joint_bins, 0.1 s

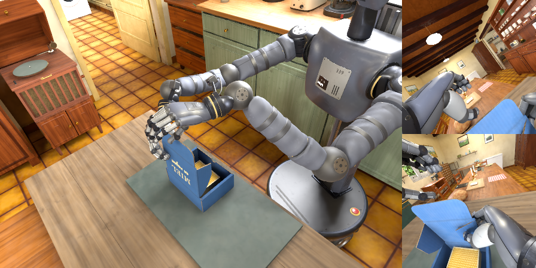R joints 72 13 -42 52 82 -55 28, 746 -1 173, -10 81 -58, 99 15 4, 8, tips 15 39 123, 21 62 125, 4 63 125, -13 66 121, -28 59 109. L joints 73 11 -40 79 8 -63 40, 772 61 309, 69 -9 -72, -72 3 -69, 50, tips 15 -14 124, 21 -79 125, 4 -79 125, -13 -80 121, -28 -82 110. Torso joints 571. Base. Camera 853 574 766, -26 -69 -68, -90 42 -9

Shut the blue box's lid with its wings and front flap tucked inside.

128 128 128 128 128 128 128 0 128 128 128 128 128 128 128 128 128 128 128 128 128 128 128 127 128 124 132 125 125 131 133 128 128 128 128 128 128 128 128 128 128 128 128 128 128 128 128 128 128 128
